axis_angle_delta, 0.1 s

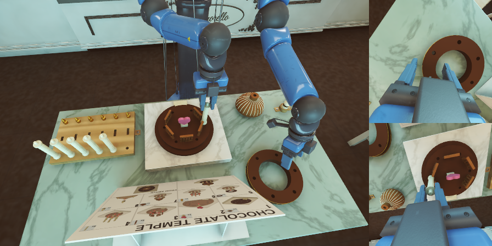R 470 59 157, 13 2 -99, 17 -99 0, 24. L 604 371 39, 26 22 -94, 64 -77 0, 66. Base. Camera 846 -6 635, -53 -2 -85, -4 100 1

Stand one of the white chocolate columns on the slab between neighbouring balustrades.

right position: 0.0 -0.1 -0.7; rotation: 0.35 -0.85 -0.39 0.1; gripper: 1.9
left position: 0.0 0.0 0.0
base: 0.0 0.0 0.0
